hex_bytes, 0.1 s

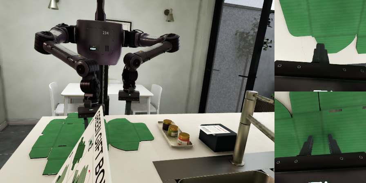R -173 362 712, 9 99 -10, -98 7 -20, 37. L -29 331 906, 0 100 0, -100 0 -6, 0. Base. Camera 388, 1 22 97, 100 -7 0

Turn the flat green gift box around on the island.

7FE80E82180B81981BFF67218B682E800800800FFF800800800
